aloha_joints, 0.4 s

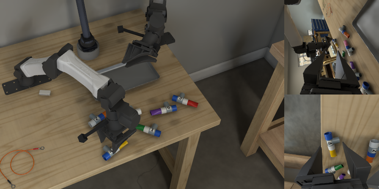R joints 26 52 45 79 90 -82, 520 -123 856, 7 3 -100, -95 -31 -8, 64. L joints 29 -33 145 5 66 70, 279 57 982, 51 -75 -41, -11 42 -90, 34. Camera 1246 -395 2139, -54 30 -78, 44 90 4
[0.505, -0.575, 2.525, 0.091, 1.150, 1.218, 0.46, 0.458, 0.904, 0.784, 1.375, 1.578, -1.426, 0.85]

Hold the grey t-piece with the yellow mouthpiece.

[0.505, -0.575, 2.525, 0.091, 1.150, 1.218, 0.46, 0.463, 0.963, 0.805, 1.341, 1.578, -1.433, 0.85]
